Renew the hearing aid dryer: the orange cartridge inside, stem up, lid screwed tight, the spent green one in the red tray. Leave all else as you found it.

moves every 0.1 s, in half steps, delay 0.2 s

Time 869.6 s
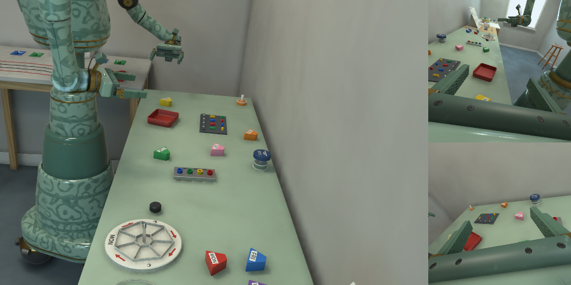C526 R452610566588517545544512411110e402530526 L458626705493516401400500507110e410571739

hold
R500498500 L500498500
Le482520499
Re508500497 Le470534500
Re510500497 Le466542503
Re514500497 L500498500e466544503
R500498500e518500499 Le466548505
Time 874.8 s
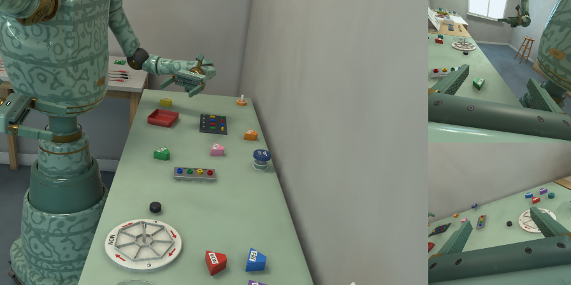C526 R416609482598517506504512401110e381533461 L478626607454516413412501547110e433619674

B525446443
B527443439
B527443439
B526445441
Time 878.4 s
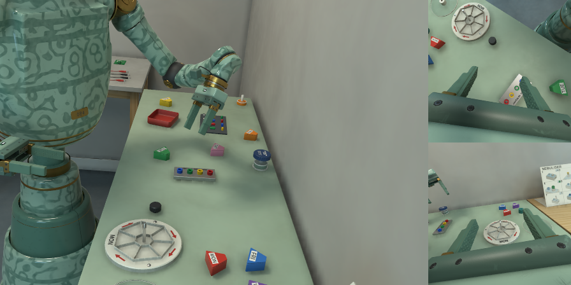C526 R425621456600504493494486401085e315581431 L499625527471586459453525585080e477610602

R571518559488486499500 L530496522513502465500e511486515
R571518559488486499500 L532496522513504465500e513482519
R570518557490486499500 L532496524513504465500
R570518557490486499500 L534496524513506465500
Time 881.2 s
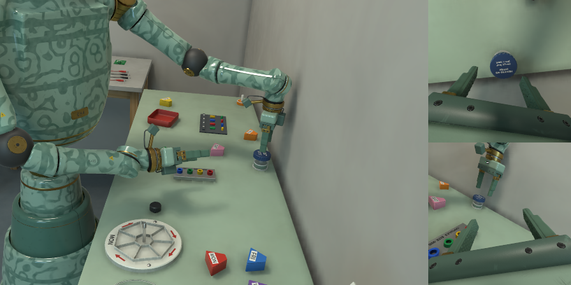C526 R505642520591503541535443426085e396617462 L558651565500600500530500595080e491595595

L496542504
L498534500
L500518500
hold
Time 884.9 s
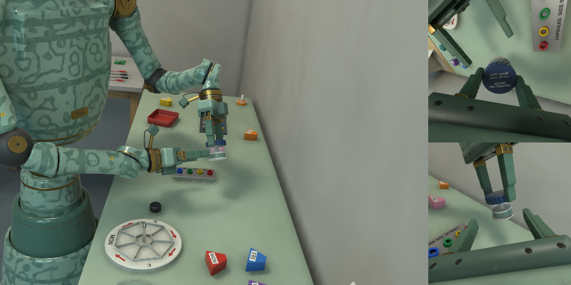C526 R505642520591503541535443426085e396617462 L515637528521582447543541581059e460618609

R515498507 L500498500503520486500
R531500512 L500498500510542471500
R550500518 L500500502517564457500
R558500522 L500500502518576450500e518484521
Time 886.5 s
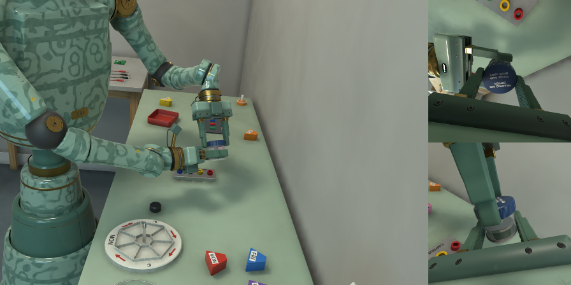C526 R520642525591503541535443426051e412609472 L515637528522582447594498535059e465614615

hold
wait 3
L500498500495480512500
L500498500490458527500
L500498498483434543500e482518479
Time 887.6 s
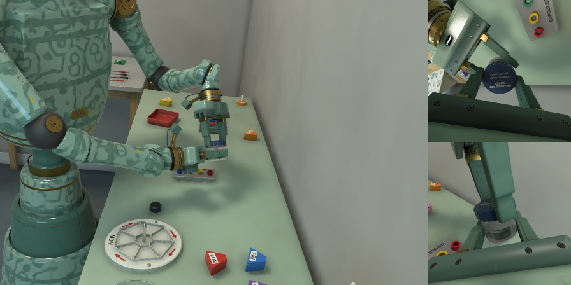C526 R520642525591503541535443426051e412609472 L515637528521582447560532573059e462617611

L500496498478412558500e475518466
L500498498478412558500
L500496498476410558500
R498500502 L500496500476410558500e475518460
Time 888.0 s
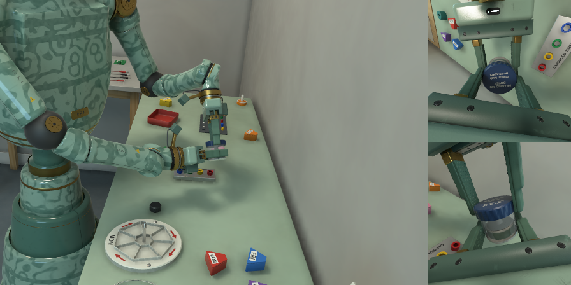C526 R520642525591503541535443426051e412610472 L515637528521582447486556582059e457621605

L500496498478414558500
L500496498481428548500
L500496498485446535510
L500496498492470521500
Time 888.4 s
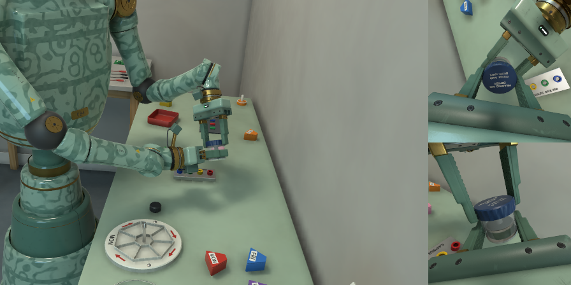C526 R520642525591503541535443426051e412610472 L515637528521582447422547542059e452624597

L500498498497490508500
hold
L498500500
L498498502500500498500
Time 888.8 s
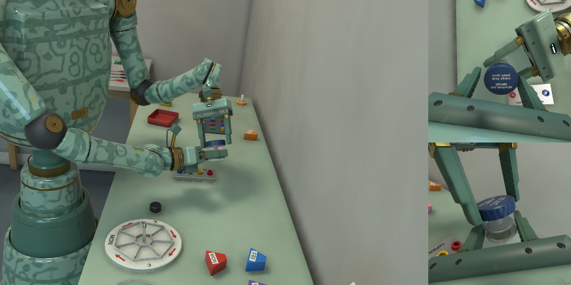C526 R520642526591503541535443426051e412610472 L515636528521582447410538523069e450625593

hold
L498500500
hold
L500500500502504498500
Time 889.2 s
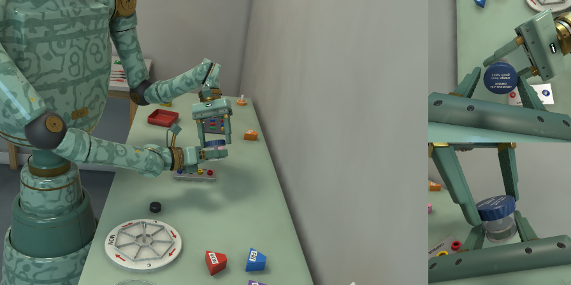C526 R520642525591503541535443426051e412610472 L515636528522582447411539523069e450625594

L500498500505520488500
L500498500510540473500e509496515
L498500500515562459500
L498500500518578448500
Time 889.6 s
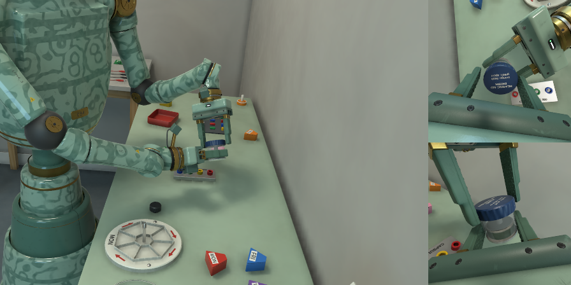C526 R520642525591503541535443426051e412610472 L515636528521582447416543533069e451625594

L498500502520584444500
L498500502522586444500e523484534
L498500500522588442500
L500498500522588442500
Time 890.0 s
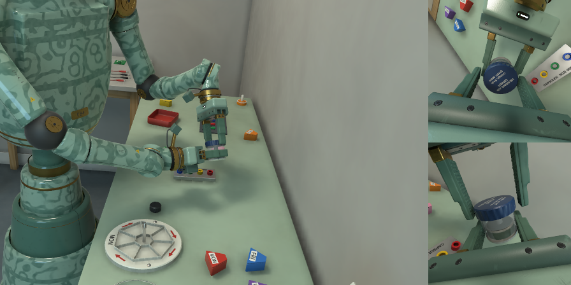C526 R520642525591503541535443426051e412610472 L515637528522582447467557575069e454623601

L500498502522588442500e522482530
L500500502522588444500
L498500500522588442500
L498500500522588442500
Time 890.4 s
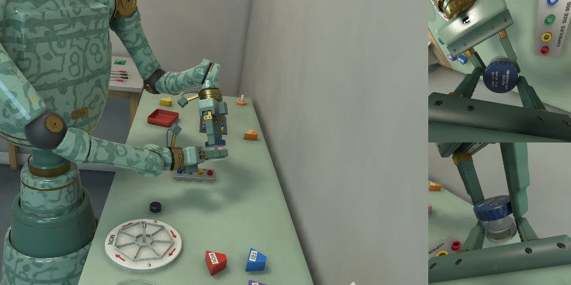C526 R520642526591503541535443426051e412610472 L515636528522582447542541581069e459619608

L500498502522586442500e518482523
L500498502522588442500
L500500500520588444500
L500500500522588444500e519478519
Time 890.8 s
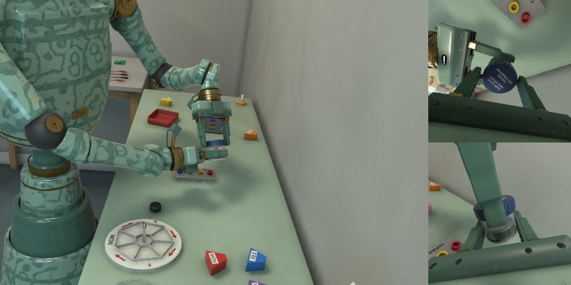C526 R520642526591503541535443426051e412610472 L515636528522582447592501540069e464615614

L500500502522588442500
L498498500520588442500
L498498500522588442500
L500498500522586442500e517482513
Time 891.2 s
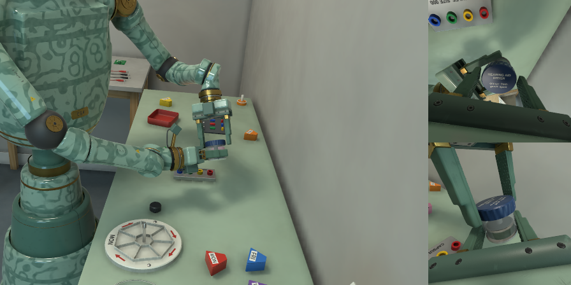C526 R520642525591503541535443426051e412609472 L515637528521582447588461475069e468610618

L500498500522588442500
L498500500522588444500
L500500500520588442500
L500500500520588442500e511482511
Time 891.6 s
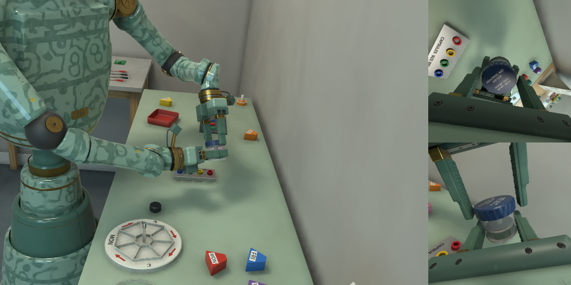C526 R520642525591503541535443426051e412610472 L515636528522582447534443425069e472605621

L498498502522586442500
L498498500522586444500
L498498500522588444500
L500498500520586444500e511484507
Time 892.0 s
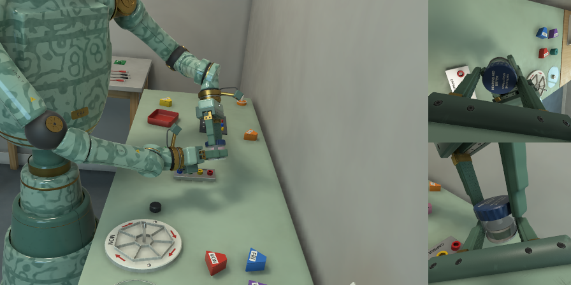C526 R520642525591503541535443426051e412610472 L515636528522582447459459419069e476601623

L500500500517572455500
L498500500513554465460
L500498500508536475460
L498500500505520486460
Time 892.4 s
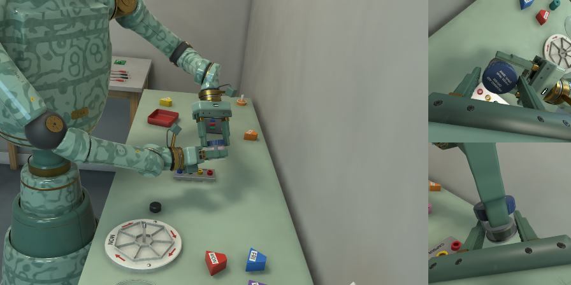C526 R520642526591503541535443426051e412610472 L515636528521582447412492453069e478597625

L500498502500504498490
L500498500497490508490
L500498500493472519490
L498498500490456529500
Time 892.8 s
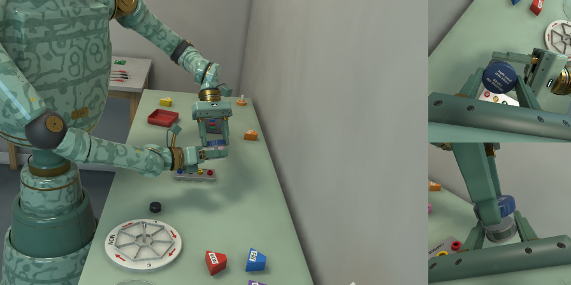C526 R520642526591503541535442426051e412610472 L515636528521582447407500463058e479595625

L498498500485436541500e488518495
L498500500480420552500
L500500500478414556500
L500498500478414556500
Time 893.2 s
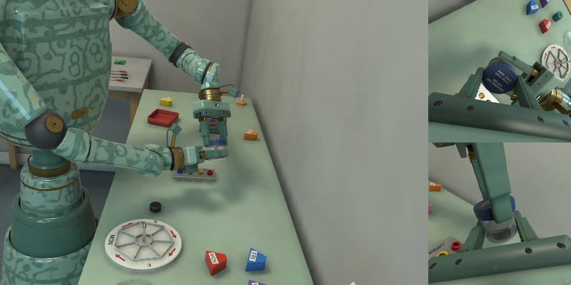C526 R520642525591503541535443426051e412610472 L515636528521582447430475433058e478597625

L500498500478414556500e483522491
L498498500478412558500
L498498500478412558500
L500498500478412558500e483524487
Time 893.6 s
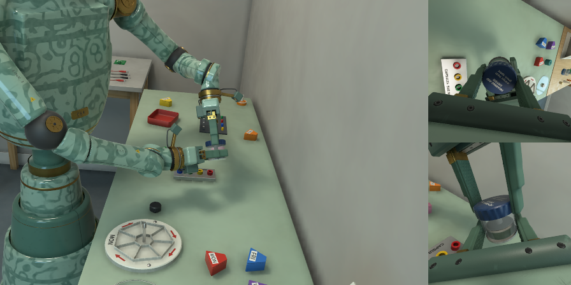C526 R520642525591503541535442426051e412610472 L515636528521582447498446416058e475602623

L500498500478414558500
L500498500478414558500
L498498500478412558500e479522484
L498498500478412558500
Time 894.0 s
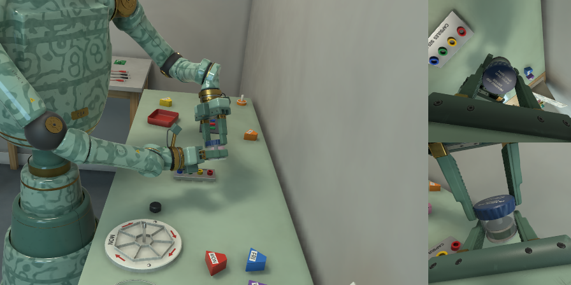C526 R520642525591503541535443426051e412610472 L515636528521582447567448447058e471606621

L498498500478412556500
L500498500478412558500e480524479
L500498498478412558500
L500498498478412558500
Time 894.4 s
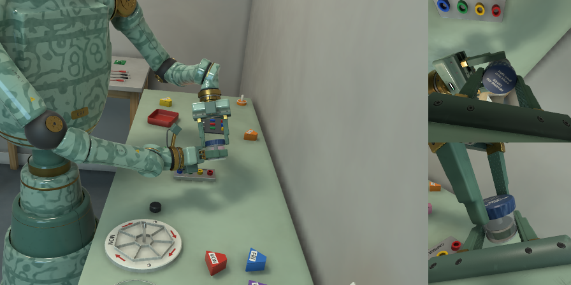C526 R520642526591503541535443426051e412609472 L515636528522582447598480510058e467611618

L498496498478414558500e478520478
L500496500478412558500
L498498498478414556500
L500498498478414556500e478522472
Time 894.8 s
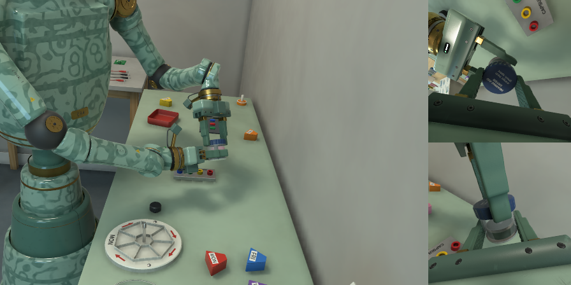C526 R520642525591503541535443426051e412610472 L515636528521582447571524566058e463615613

L500496498476412558500
L500496498476412558500
L500496498478412558500e475518466
L500496498478414556500
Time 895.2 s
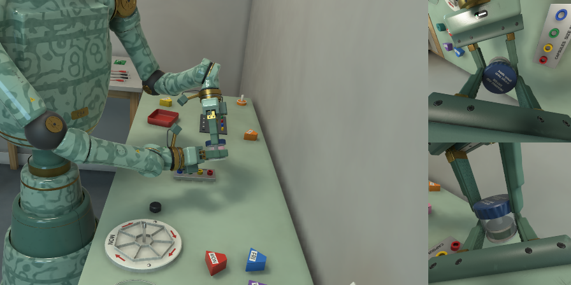C526 R520642525591503541535443426051e412610472 L515636528521582447503554584058e458620607

L500496498476412556500
L500496498478416554500
L500496498481430546500e481512463
L500496498485446535511
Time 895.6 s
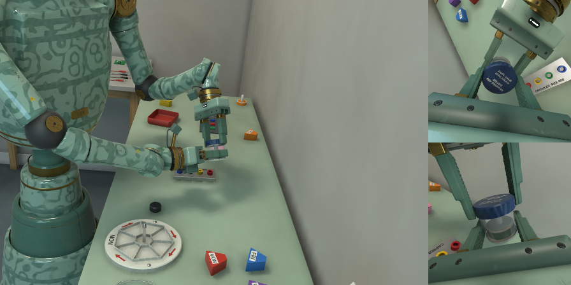C526 R520642525591503541535443426051e412609472 L515636528521582447433552553058e454623600

L500496498491470519500
L500498500496490506500
L500498500
hold
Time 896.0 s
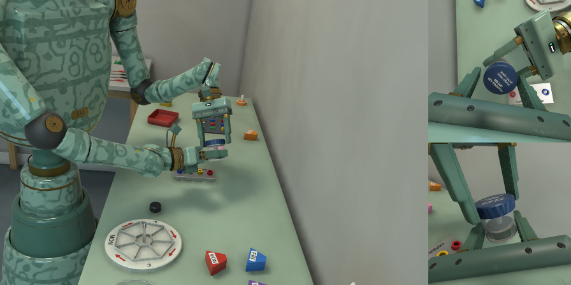C526 R520642525591503541535443426051e412610472 L515636528521582447411539524069e450625594

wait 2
L498500500505520488500
L498500500510542473500
L500500500517564457500
L500500502520578446500
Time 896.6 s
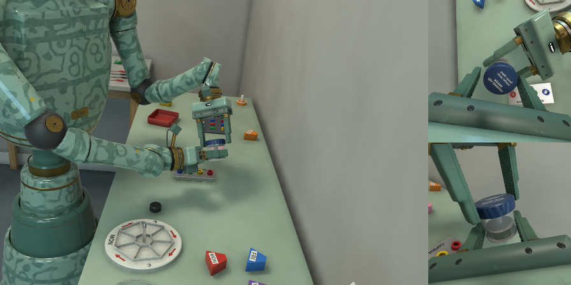C526 R520642525591503541535443426051e412610472 L515636528521582447413541528069e451625595

L498498502520586444500e521486535
L498500500520588444500
L500500500522588442500
L498500500522588442500
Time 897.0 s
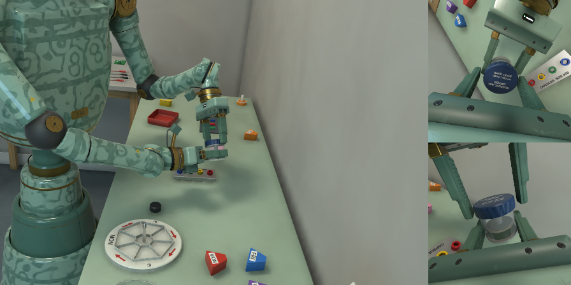C526 R520642525591503541535443426051e412610472 L515636528521582447467557575069e456621604

L498498502522588442500e520482529
L498498502522586442500
L498500500522588442500
L500500500522588442500
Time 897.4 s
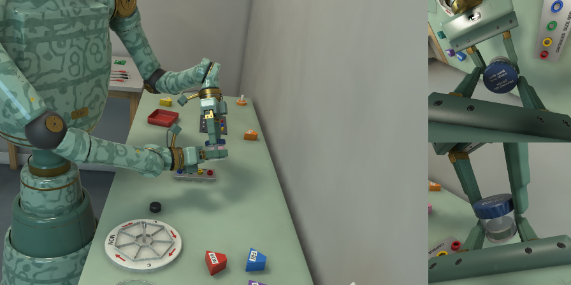C526 R520642525591503541535443426051e412610472 L515636528521582447533545583069e460618609

L500500502522588444500e520482523
L500498500520588444500
L500498500520588442500
L498500500522588442500
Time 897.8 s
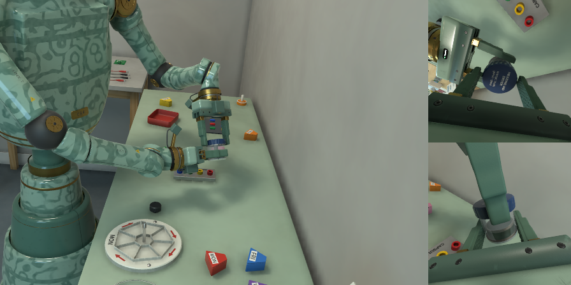C526 R520642526591503541535443426051e412610472 L515636529522582447588507547069e464614614

L498500502522586442500e517480517
L500498500522586442500
L500498500522588442500
L500498500522588444500e515480513
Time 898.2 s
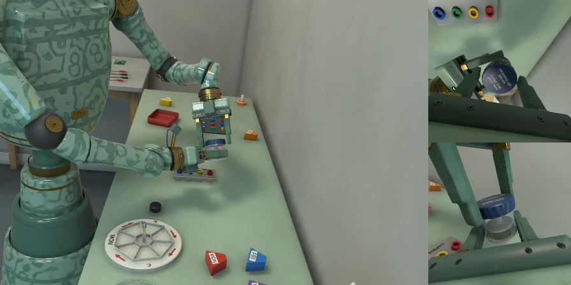C526 R520642525591503541535443426051e412610472 L515636528522582447592465483069e469609619

L500500502520588444500
L498500500520588442500
L498500500522586442500
L500498500522588442500
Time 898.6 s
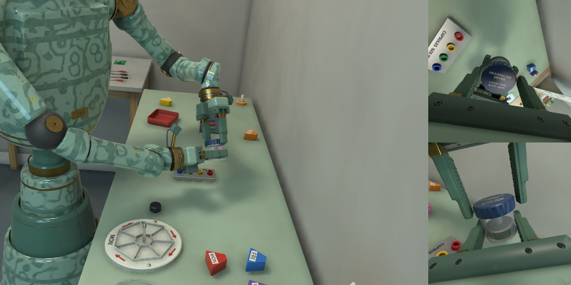C526 R520642525591503541535443426051e412609472 L515636528521582447534443425069e473604622

L500498500522588442500e515482509
L500498500522588442500
L498498500522588444500
L498498500520586444500
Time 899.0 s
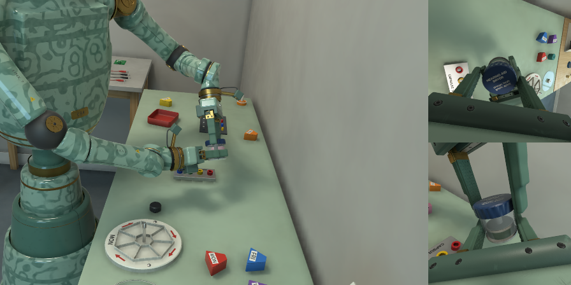C526 R520642525591503541535443426051e412610472 L515636528522582447468455417069e476600624

L498500500517572453500
L500500502513556463460e502492504
L498498500508538477460
L498500500505520488460
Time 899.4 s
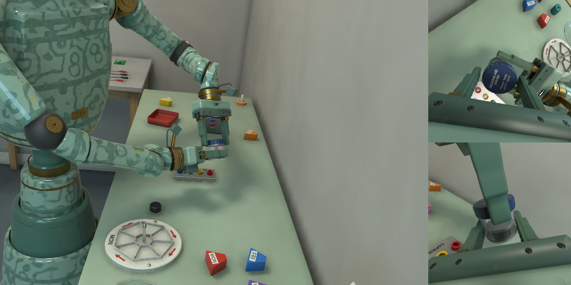C526 R520642525591503541535443426051e412610472 L515636528522582447415489449069e479596625

L498500500502502498490
L500500500496490506490
L500500500493472519490
L500500500490456529500
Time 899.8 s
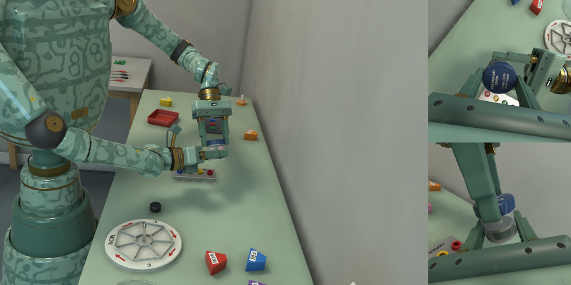C526 R520642526591503541535443426051e412609472 L515636528522582447407501463058e479596626

L498500500485436543500
L498500500480420554500e485520493
L498498500478412558500
L498498500478412558500
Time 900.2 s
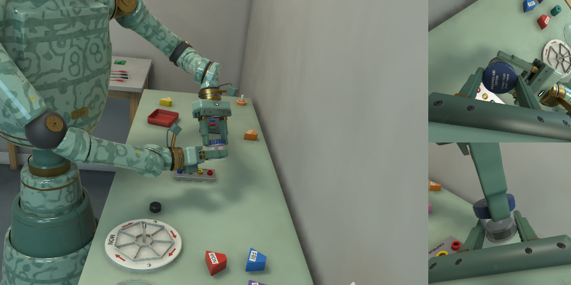C526 R520642525591503541535443426051e412609472 L515636528521582447430474433058e477598625

L500498500478410558500e485522491
L500500500478410558500
L500498500478412558500
L498498500478412558500e481524487
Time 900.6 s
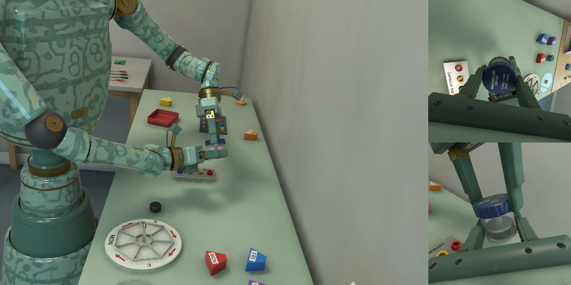C526 R520642525591503541535442426051e412609472 L515636529521582447490448415058e475601623

L498498500478410558500
L498498498478410558500
L500498498476410558500e481524483
L500500498476410558500
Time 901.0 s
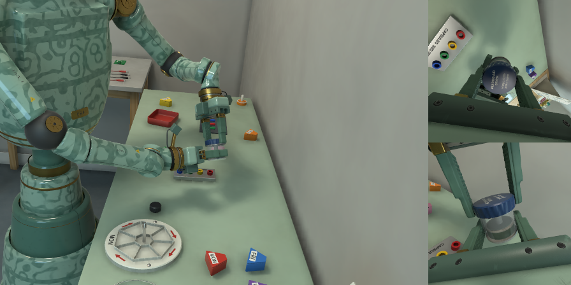C526 R520642525591503541535443426051e412610472 L515636529521582447562447443058e471606621

L500498500478410558500
L500498500478410558500e478522480
L500498498478410558500
L500498498478410558500
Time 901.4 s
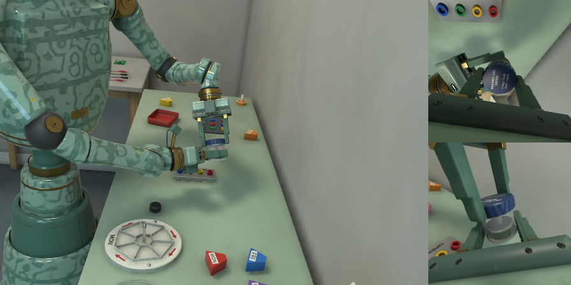C526 R520642525591502541535443426051e412610472 L515636529521582447597478504058e468611618

L500498498478410558500e478524476
L500498498476410558500
L500498498478410558500
L500498498478412556500e478522470
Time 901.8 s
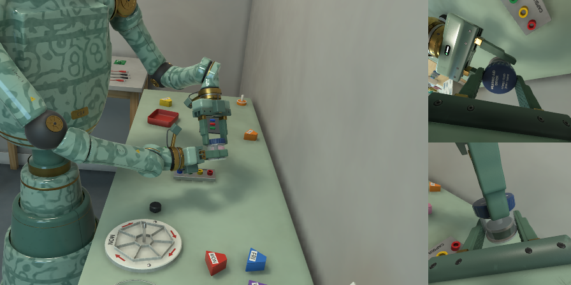C526 R520642525591502541535443426051e412609472 L515636529521582447574522564058e463615613

L500498498478410558500
L500498498478410558500
L502496498478410558500e475518464
L500496498478414556500
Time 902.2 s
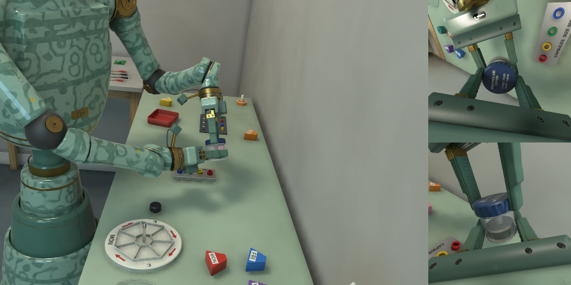C526 R520642525591503541535443426051e412610472 L515636529521582447506553585058e459620608

L500498498481426548500
L500498498487446535500
L500492502491470519500
L498488506
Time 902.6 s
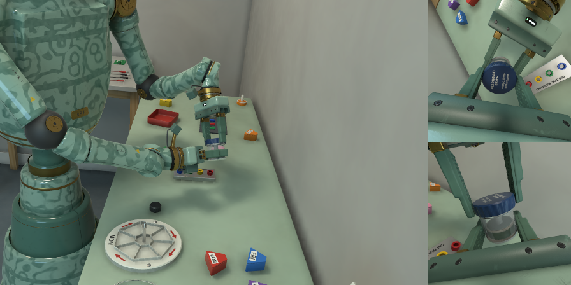C526 R520642525591503541535443426051e412609472 L515635529521582447438553558058e454623601

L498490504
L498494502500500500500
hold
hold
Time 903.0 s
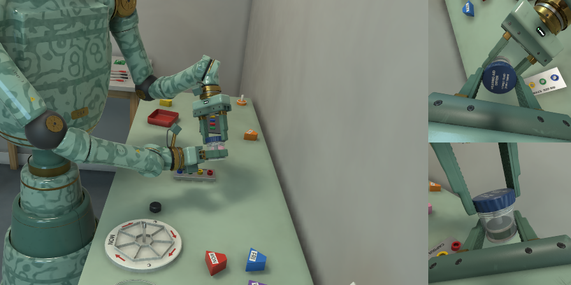C526 R520642526591503541535443426051e412609472 L514634530521582447427550547058e453623600

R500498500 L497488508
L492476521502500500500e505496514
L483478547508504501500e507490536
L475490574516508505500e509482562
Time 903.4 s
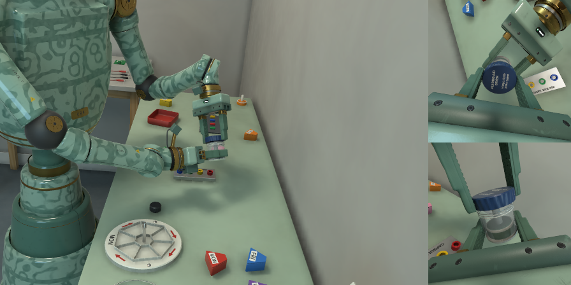C526 R520642525591503541535443426051e412609472 L514633530521582447427550547058e454623601

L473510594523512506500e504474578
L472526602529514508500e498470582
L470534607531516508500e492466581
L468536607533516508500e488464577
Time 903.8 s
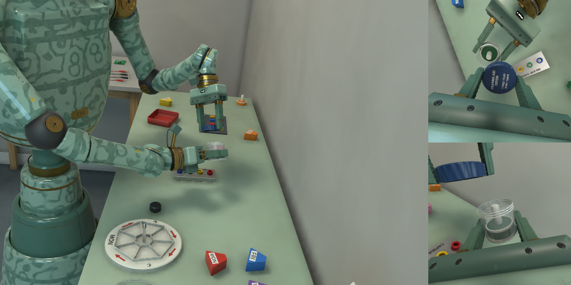C526 R520642525591503541535443426051e412610472 L510631544518587454428543555059e455620612

L468536607533516510500e483464571
L470536609531516510500e479464566
L470536609531516508500e474466560
L472538604531514508500e470472548
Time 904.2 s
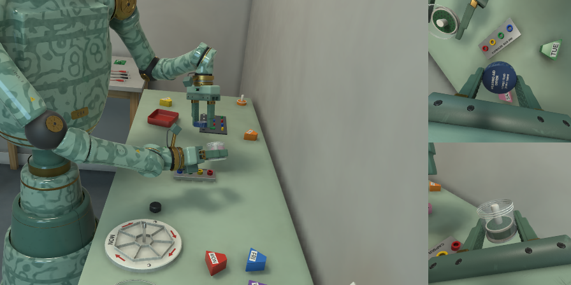C526 R520642525591503541535443426051e412609472 L504638566509596474433525570058e452613628

L475550590529512506500e462490527
L479564572522510504500e454510503
L487578543514506503500e452528480
L494584521506504502500e457534467
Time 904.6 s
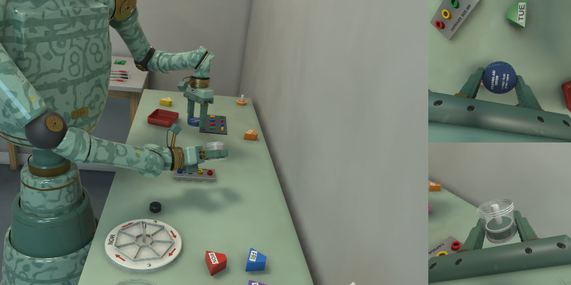C526 R520642526591503541535443426051e412609472 L498647587502600493440506580058e444608638

L496580506e465532464
L498570502
L498552500
L498534498
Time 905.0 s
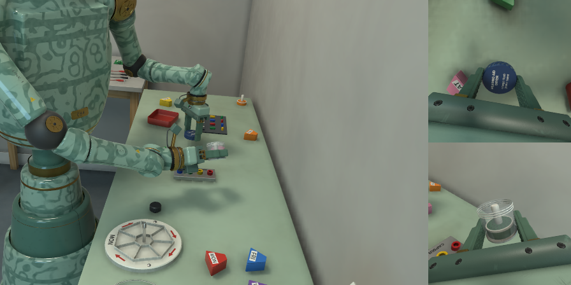C526 R520642525591503541535443426051e412610472 L497663593499600499443500582058e436614632

L500516500
L500506500500500500512
hold
hold
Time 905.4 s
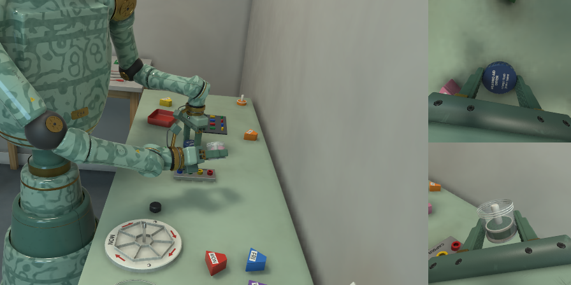C526 R520642525591503541535443426051e412610472 L497672593500600500443500582058e434616629

hold
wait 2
L500484500
L500462500
L500436500
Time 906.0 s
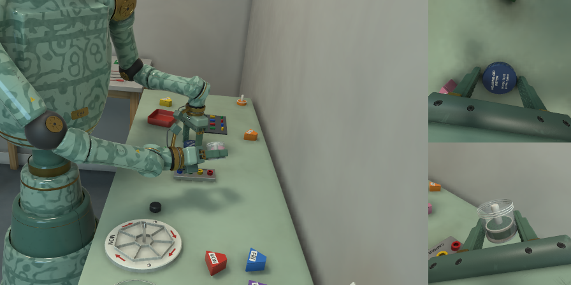C526 R520642526591503541535443426051e412610472 L497671593499600500443500582070e434616630

L500414498e526476528
L503402488498498500500e541468533
L508404471492494499460e553464532
L515422439482490497460e555478510
